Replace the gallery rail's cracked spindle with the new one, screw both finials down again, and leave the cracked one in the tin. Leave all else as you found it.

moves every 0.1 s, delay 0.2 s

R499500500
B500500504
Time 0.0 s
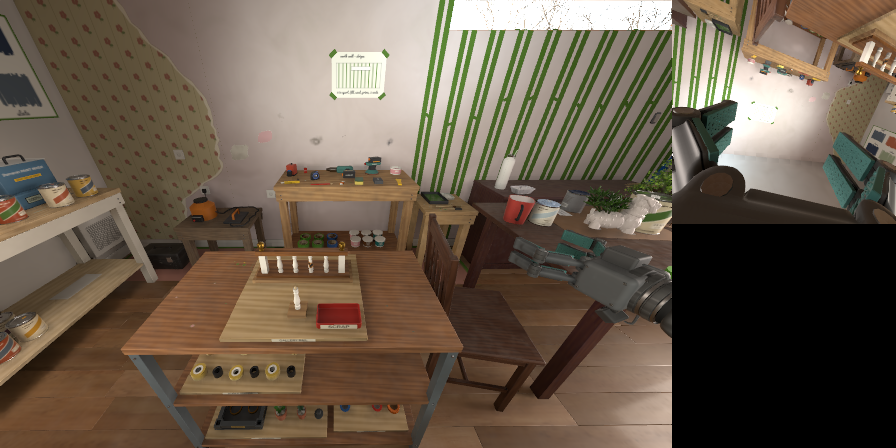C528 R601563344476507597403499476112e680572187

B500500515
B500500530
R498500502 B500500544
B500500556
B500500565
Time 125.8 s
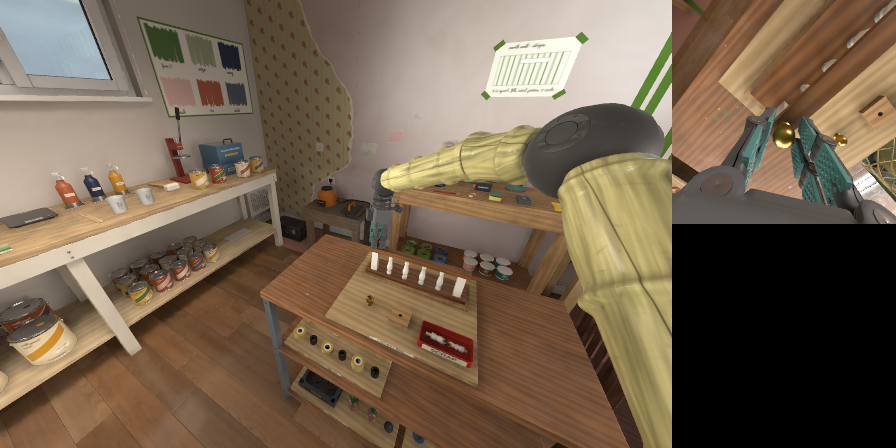C528 R538615428500600500506500400035e578515322

R501500500501449500500
R500500500501449500500e519514502
R499499499501449500500
R500499500500449500500e516515503
R500500500500449500500
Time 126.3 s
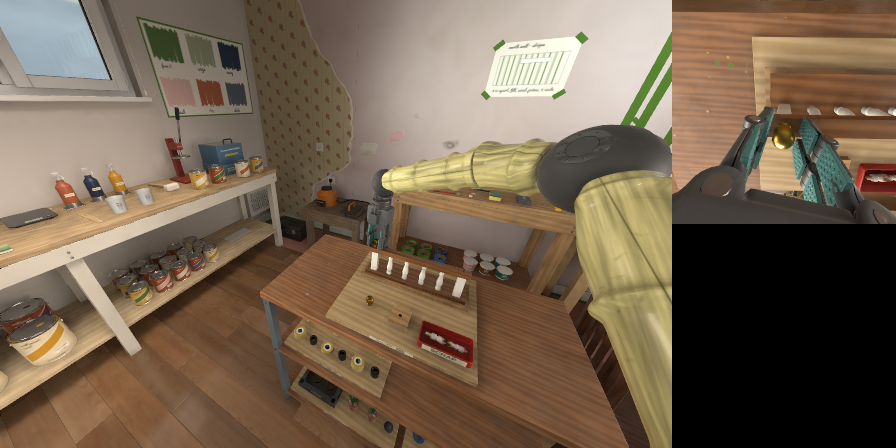C528 R538615429500600501583500445036e588522323

R500500501501449500500e514516504
R499500500501449500500
R500500500500449500500e512515502
R500500499500449499500
R500500500501449500500e511514502
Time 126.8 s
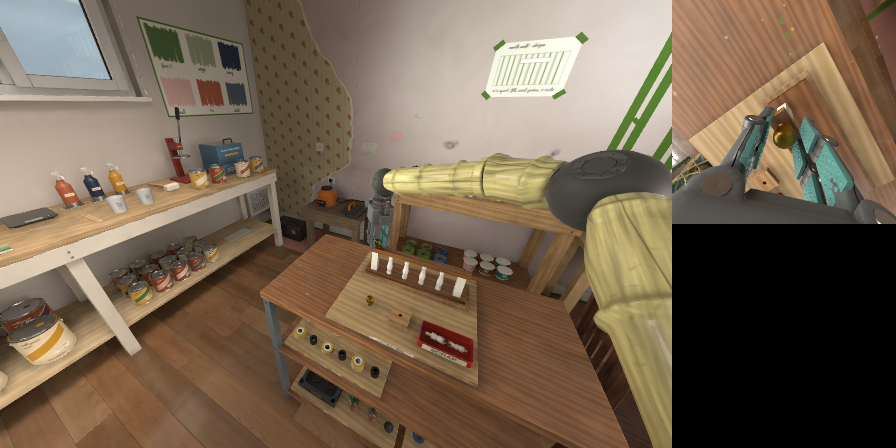C528 R538615429500600500593500536036e595531325

R499500500501449500500
R500500500500449500500e509515502
R500500500500449500500
R500500500501449500500e508513502
R500500500501449500500
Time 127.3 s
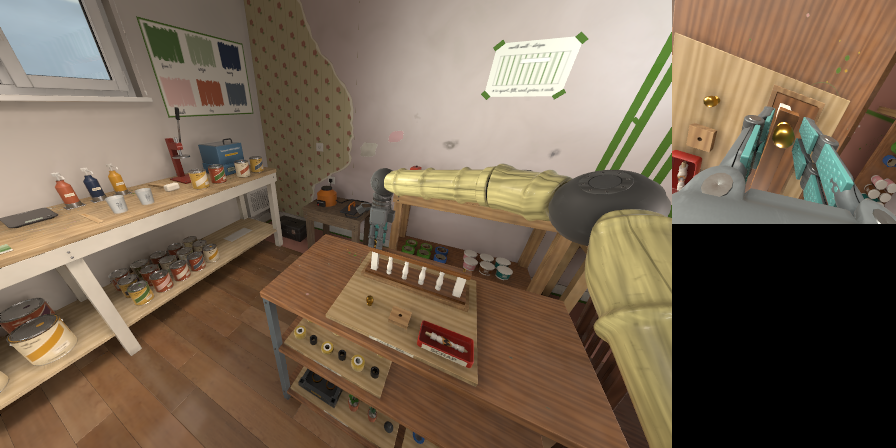C528 R538615428500600500524500597035e600538326

R499500499500449500500e505512502
R499499500500449500500
R500500500501449499500e505511502
R500499500501453500481
R500500500500469500500
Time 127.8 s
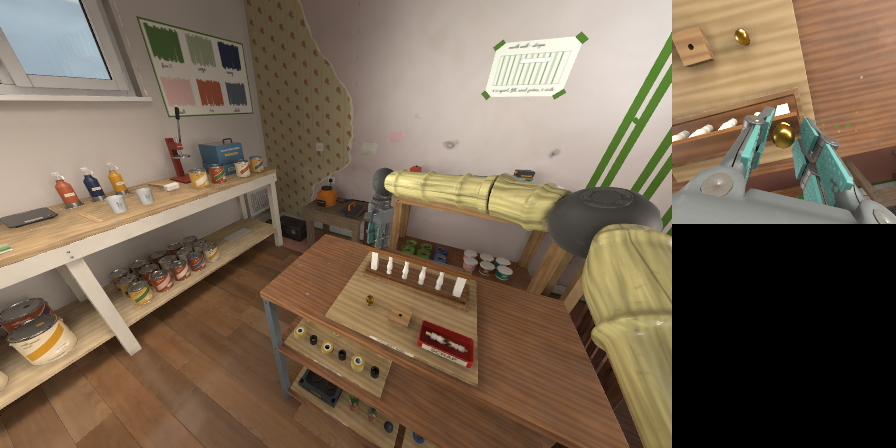C528 R538615428500600500434500575035e603544327

R500500500500491500500
R499501500500518500500e500500500
R499501500500540500500
R499501500499550500500e495490498
R499501500499552500500
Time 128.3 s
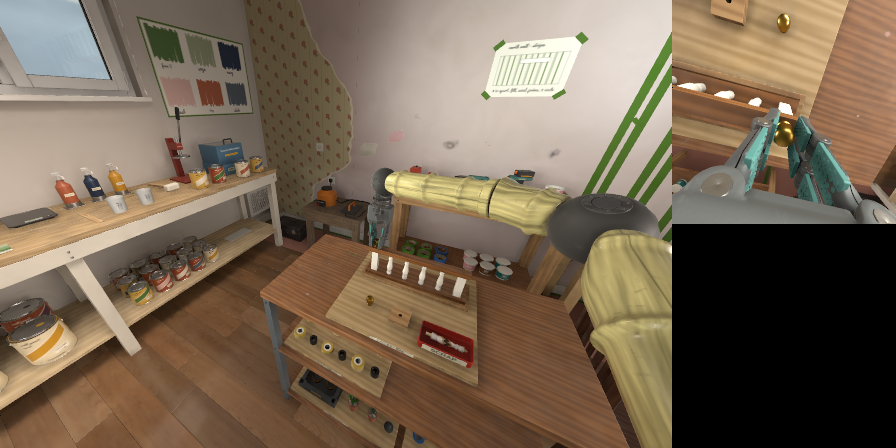C528 R538615429500600500423500563023e603544327

R499501500499552500500e495490498
R499501500500552500500
R499501500499552500500e494489498
R499501500499552500500
R499501500499551500500e492488498
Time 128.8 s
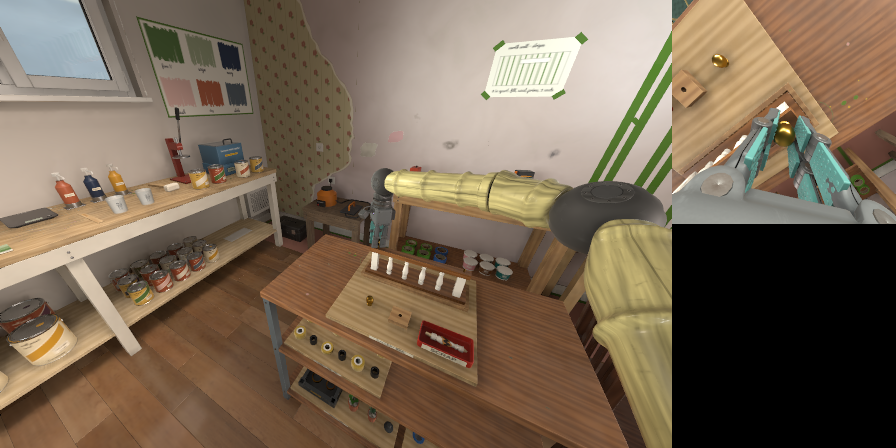C528 R538615429500600500508500600023e600538326

R499501500499551500500
R499501500499551500500e490488498
R499501500499551500500
R499502500499552500500e489488498
R499502500499552500500
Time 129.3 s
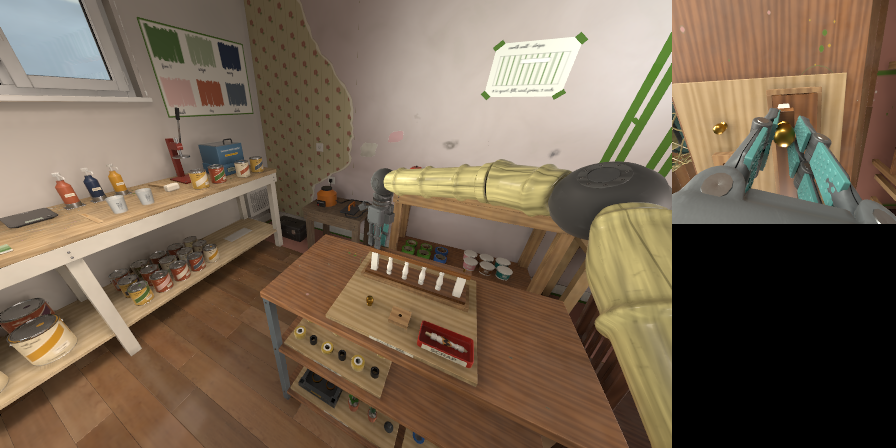C528 R538615428500600500587500550023e595530325

R499502500499551500500e488487498
R499502500499551500500
R499502500500552500500e486487498
R499502500500551500500
R500502500499551500500
